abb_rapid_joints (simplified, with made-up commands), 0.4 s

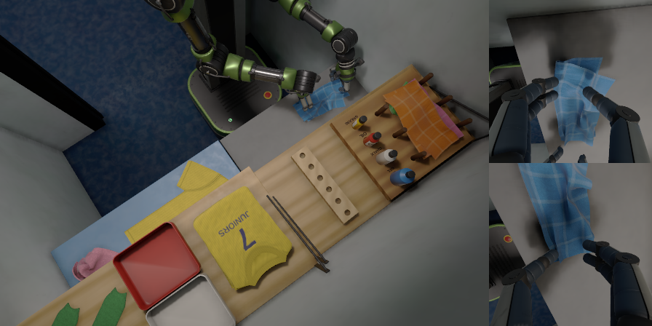R joints -41 7 89 23 -103 51, 414 94 42, 33 10 -94, 93 -19 31, 37, tips 0 -27 146, 12 26 147, -12 26 147. L joints 11 -15 111 15 -58 155, 429 268 41, 1 2 -100, 99 -17 0, 36, tips 0 27 145, 12 -26 147, -12 -26 147. Torso joints 619. Base. Camera 700 -405 1376, -16 10 -98, 57 82 0
T_ROB_R: MoveAbsJ [-40.5,6.9,89.4,22.9,-103.2,51.2], v10, fine, tool0;
T_ROB_R: g_MoveTo 36.6;
T_ROB_R: Set_thumb [0.0,-27.3,145.8];
T_ROB_R: Set_index [11.5,26.5,146.9];
T_ROB_R: Set_middle [-11.5,26.4,146.6];
T_ROB_L: MoveAbsJ [11.1,-15.3,110.7,14.7,-57.5,155.0], v10, fine, tool0;
T_ROB_L: g_MoveTo 36.3;
T_ROB_L: Set_thumb [0.0,27.4,145.4];
T_ROB_L: Set_index [11.5,-26.0,146.8];
T_ROB_L: Set_middle [-11.5,-25.9,146.7];
Set_torso [619.3];
Set_base [0.0,0.0,0.0];

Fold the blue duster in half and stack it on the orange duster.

T_ROB_R: MoveAbsJ [-37.9,5.5,94.4,21.5,-105.0,50.5], v80, fine, tool0;
T_ROB_R: g_MoveTo 36.9;
T_ROB_R: Set_thumb [0.0,-27.3,145.7];
T_ROB_R: Set_index [11.5,26.6,146.8];
T_ROB_R: Set_middle [-11.5,26.5,146.6];
T_ROB_L: MoveAbsJ [8.2,-12.5,111.7,13.9,-58.6,157.2], v100, fine, tool0;
T_ROB_L: g_MoveTo 36.7;
T_ROB_L: Set_thumb [0.0,27.6,145.3];
T_ROB_L: Set_index [11.5,-26.1,146.8];
T_ROB_L: Set_middle [-11.5,-26.3,146.8];
